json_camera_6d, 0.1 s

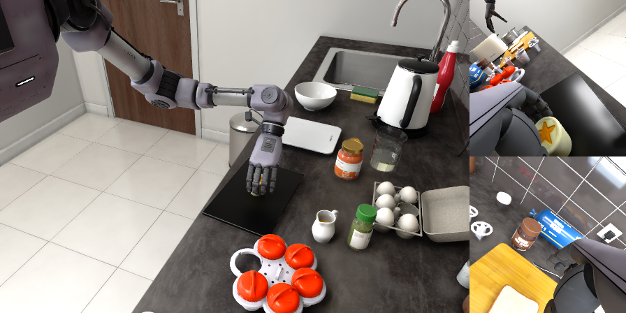R -152 367 269, -2 82 57, 93 22 -29, 96, tips 15 -12 123, 26 105 124, 5 106 125, -16 106 122, -40 102 103. L 64 70 994, -4 83 56, 33 -52 79, 61, tips 15 -9 124, 24 -85 126, 5 -85 125, -14 -85 122, -36 -85 109. Base. Camera 673, 2 -82 -57
{"right": {"position": [-0.152, 0.367, 0.269], "rotation": [0.366, -0.525, 0.768, 0.930, 0.224, -0.290], "gripper": 0.096, "thumb": [0.015, -0.012, 0.123], "index": [0.026, 0.105, 0.124], "middle": [0.005, 0.106, 0.125], "ring": [-0.016, 0.106, 0.122], "little": [-0.040, 0.102, 0.103]}, "left": {"position": [0.064, 0.070, 0.994], "rotation": [-0.944, -0.216, 0.250, 0.328, -0.520, 0.789], "gripper": 0.061, "thumb": [0.015, -0.009, 0.124], "index": [0.024, -0.085, 0.126], "middle": [0.005, -0.085, 0.125], "ring": [-0.014, -0.085, 0.122], "little": [-0.036, -0.085, 0.109]}, "base": [0.000, 0.000, 0.000]}

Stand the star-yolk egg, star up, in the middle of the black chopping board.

{"right": {"position": [-0.152, 0.367, 0.269], "rotation": [0.366, -0.525, 0.768, 0.930, 0.224, -0.290], "gripper": 0.096, "thumb": [0.015, -0.012, 0.123], "index": [0.026, 0.105, 0.124], "middle": [0.005, 0.106, 0.125], "ring": [-0.016, 0.106, 0.122], "little": [-0.040, 0.102, 0.103]}, "left": {"position": [0.064, 0.068, 0.993], "rotation": [-0.944, -0.216, 0.250, 0.328, -0.519, 0.789], "gripper": 0.064, "thumb": [0.015, -0.007, 0.124], "index": [0.024, -0.087, 0.126], "middle": [0.005, -0.088, 0.125], "ring": [-0.014, -0.087, 0.122], "little": [-0.037, -0.088, 0.109]}, "base": [0.000, 0.000, 0.000]}
